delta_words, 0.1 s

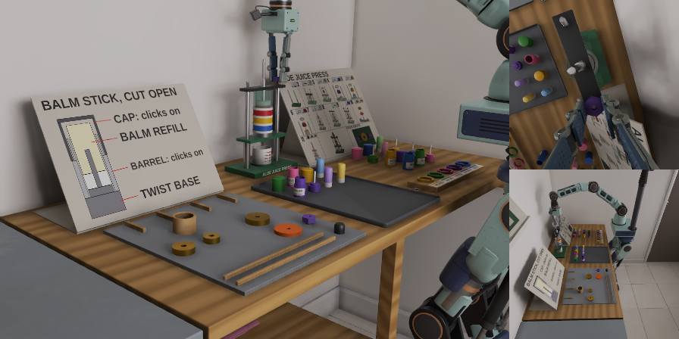R 71 166 1687, -1 100 0, -69 0 72, 27. Base. Camera 441, 0 26 97, 100 -1 0

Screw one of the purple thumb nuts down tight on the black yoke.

R down 1 cw 26 close 4 B500500500
